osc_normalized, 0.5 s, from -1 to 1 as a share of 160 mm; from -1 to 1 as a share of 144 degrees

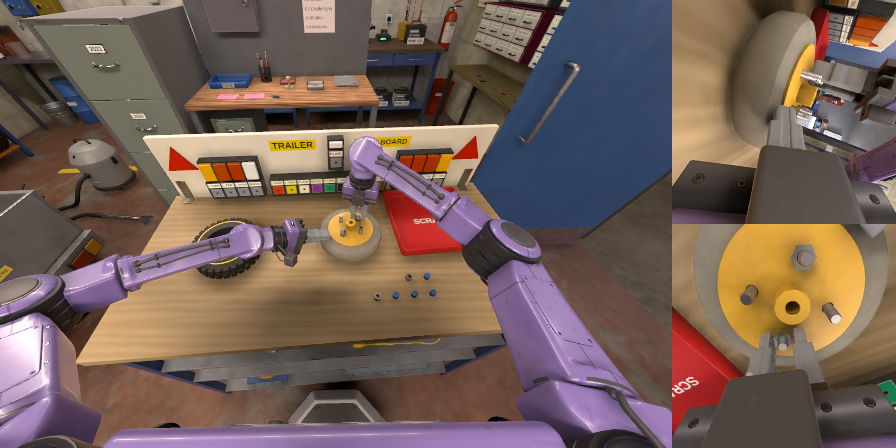R 608 -77 75, 0 0 -100, 29 96 0, 22. L 538 27 67, 37 -85 -36, 14 -33 93, 0. Base. Head -1 48. Camera 127 -1 569, 67 -1 -74, -1 -100 0

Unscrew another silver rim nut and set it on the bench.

[-0.042, -0.026, 0.000, -0.001, -0.002, -0.448, 0.53, 0.000, 0.000, 0.000, 0.000, 0.000, 0.000, 1.00, 0.000, 0.000, 0.000, 0.000, 0.000]
